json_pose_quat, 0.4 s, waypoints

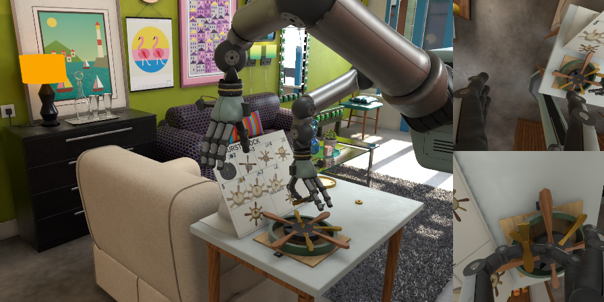R 473 -21 92, -13 7 -99, -97 20 14, 9, tips 0 -17 129, 23 91 138, 0 10 131, -23 91 138. L 478 366 350, 0 0 -100, 9 -100 0, 126, tips 0 76 145, 23 -74 147, 0 -74 147, -23 -74 147. Base. Camera -109 1091 640, 61 -74 -29, -77 -64 1
{"right": {"position": [0.473, -0.021, 0.092], "rotation": [0.029, 0.629, -0.774, -0.065], "gripper": 0.009, "thumb": [0.000, -0.017, 0.129], "index": [0.023, 0.091, 0.138], "middle": [0.000, 0.010, 0.131], "ring": [-0.023, 0.091, 0.138]}, "left": {"position": [0.478, 0.366, 0.350], "rotation": [0.002, -0.999, -0.047, 0.001], "gripper": 0.126, "thumb": [0.000, 0.076, 0.145], "index": [0.023, -0.074, 0.147], "middle": [0.000, -0.074, 0.147], "ring": [-0.023, -0.074, 0.147]}, "base": [0.000, 0.000, 0.000]}

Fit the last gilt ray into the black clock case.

{"right": {"position": [0.483, 0.083, 0.080], "rotation": [0.008, 0.415, -0.906, -0.079], "gripper": 0.000, "thumb": [0.000, -0.015, 0.128], "index": [0.023, 0.092, 0.138], "middle": [0.000, 0.006, 0.129]}}
